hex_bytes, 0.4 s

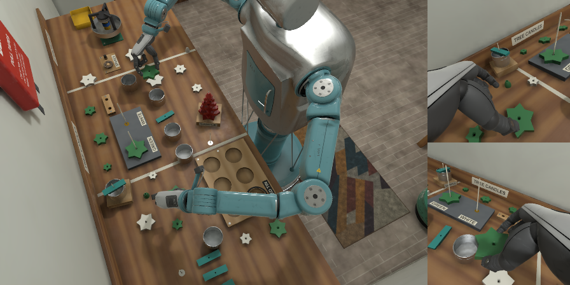R -259 897 832, 21 89 -40, -89 1 -46, 34, tips 15 13 124, 15 78 125, 7 45 63. L -145 939 331, -8 90 43, 98 0 19, 51, tips 15 -2 124, 15 -92 125, 6 -43 74. Base. Camera 1017, 0 87 49, 100 0 0

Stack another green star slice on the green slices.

BE3A6189D6D87F7A4ECF18008008008008008008008008006EF89C7917D482086778C800800800800800800800800800800800800
